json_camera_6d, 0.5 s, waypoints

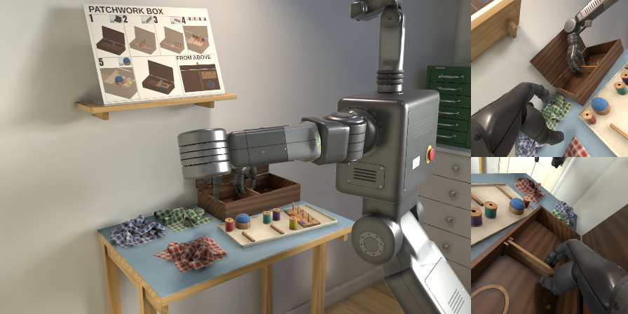R 44 132 1648, 3 98 19, -80 14 -59, 24, tips 15 27 124, 23 66 125, 6 66 125, -10 41 64, -22 39 58. L -68 99 1312, -5 82 57, 18 56 -81, 73, tips 15 -2 125, 24 -90 126, 6 -91 125, -10 -40 66, -21 -39 60. Base. Camera 604, -2 -97 -26
{"right": {"position": [0.044, 0.132, 1.648], "rotation": [0.602, 0.138, -0.787, -0.798, 0.138, -0.586], "gripper": 0.024, "thumb": [0.015, 0.027, 0.124], "index": [0.023, 0.066, 0.125], "middle": [0.006, 0.066, 0.125], "ring": [-0.010, 0.041, 0.064], "little": [-0.022, 0.039, 0.058]}, "left": {"position": [-0.068, 0.099, 1.312], "rotation": [0.982, -0.063, 0.178, 0.182, 0.564, -0.805], "gripper": 0.073, "thumb": [0.015, -0.002, 0.125], "index": [0.024, -0.090, 0.126], "middle": [0.006, -0.091, 0.125], "ring": [-0.010, -0.040, 0.066], "little": [-0.021, -0.039, 0.060]}, "base": [0.000, 0.000, 0.000]}

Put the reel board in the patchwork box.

{"right": {"position": [0.044, 0.122, 1.644], "rotation": [0.602, 0.146, -0.785, -0.798, 0.138, -0.586], "gripper": 0.029, "thumb": [0.015, 0.024, 0.124], "index": [0.024, 0.069, 0.125], "middle": [0.006, 0.069, 0.126], "ring": [-0.010, 0.041, 0.065], "little": [-0.022, 0.039, 0.059]}, "left": {"position": [-0.068, 0.099, 1.312], "rotation": [0.982, -0.063, 0.178, 0.182, 0.564, -0.805], "gripper": 0.073, "thumb": [0.016, -0.003, 0.124], "index": [0.024, -0.091, 0.126], "middle": [0.006, -0.091, 0.125], "ring": [-0.010, -0.040, 0.066], "little": [-0.021, -0.039, 0.060]}, "base": [0.000, 0.000, 0.000]}
